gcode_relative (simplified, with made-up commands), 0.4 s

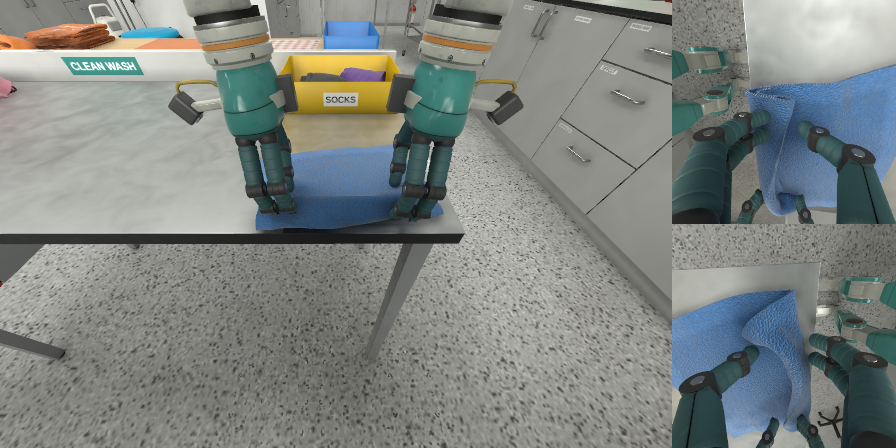R 428 -87 832, -6 10 -99, -100 0 6, 55, tips 0 -36 145, 12 35 147, -12 35 147. L 429 69 832, -8 -11 -99, 100 0 -8, 30, tips 0 24 146, 12 -23 146, -12 -23 147. Base. Head 0 48. Camera 187 0 1037, 67 0 -74, 0 -100 0

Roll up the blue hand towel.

T1 G91 G1 X-0.5 Y0.5 Z1.5 A0.0 B0.0 C0.0 S55.1
T2 G91 G1 X0.0 Y0.0 Z0.0 A0.0 B0.0 C0.0 S30.2
T2 M100 (index) 0.0 -0.1 1.1
